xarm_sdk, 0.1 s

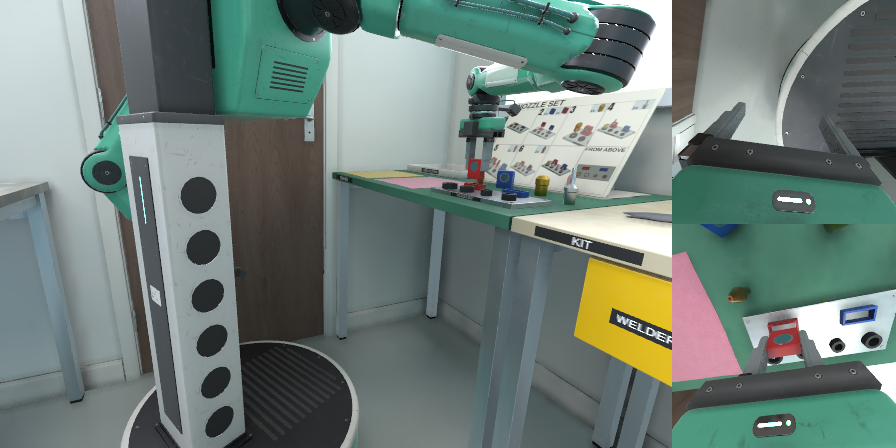R 523 -335 873, 0 0 -100, -44 -90 0, 43. L 83 262 362, 9 0 -100, -21 -98 -2, 110. Base. Camera -402 -665 941, 72 65 -24, 67 -74 1
right.set_servo_cartesian([522.8, -334.7, 872.9, -179.9, 0.0, -26.0])
right.set_gripper_position(332)
left.set_servo_cartesian([83.3, 262.4, 361.7, -179.0, -5.0, -12.4])
left.set_gripper_position(850)
base.move(0.0, 0.0, 0.0)

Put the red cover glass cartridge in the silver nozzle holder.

right.set_servo_cartesian([523.2, -334.8, 869.9, -180.0, 0.0, -26.0])
right.set_gripper_position(248)
left.set_servo_cartesian([83.3, 262.4, 361.8, -179.0, -5.1, -12.4])
base.move(0.0, 0.1, 0.0)
